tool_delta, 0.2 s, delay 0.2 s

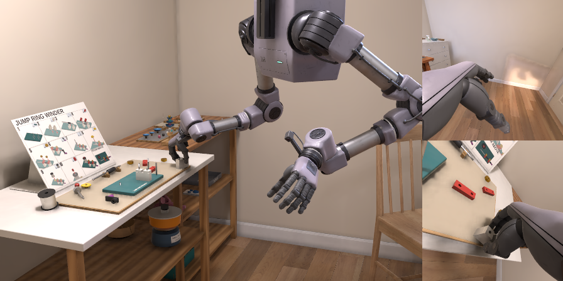R -130 576 2024, 20 95 24, -75 -1 66, 31, tips 15 24 124, 22 69 125, 5 70 126, -11 40 66, -27 38 59. L 157 454 1234, -70 69 -18, -8 17 98, 96, tips 15 12 123, 26 -105 124, 5 -106 125, -16 -106 122, -40 -102 103. Base. Camera 619, 0 24 97, 100 2 0

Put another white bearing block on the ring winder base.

R500500500500500500490t500505500i500496500m500494500r500500500l500500500 L500500500 B500500500
